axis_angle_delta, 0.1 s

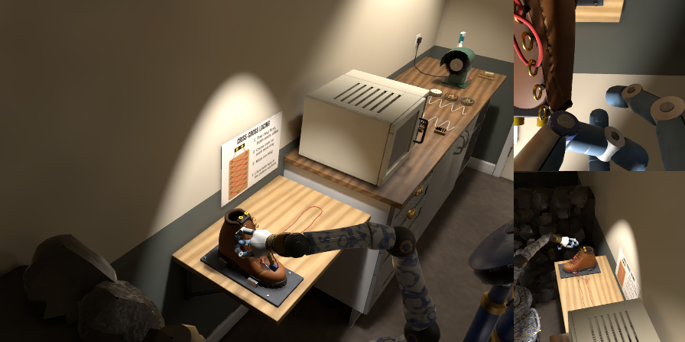R 681 127 1008, 85 -17 -49, 40 82 41, 23, tips 0 29 102, 13 8 147, -13 7 147. Base. Camera 121 1125 2038, 38 -75 -54, -87 -48 5

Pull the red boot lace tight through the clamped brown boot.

position: -0.6 -0.5 0.1; rotation: -0.68 0.37 0.63 2.8; gripper: 2.4; thumb: 0.0 0.0 0.0; index: 0.0 0.0 0.0; middle: 0.1 0.0 0.0
base: 0.0 0.0 0.0
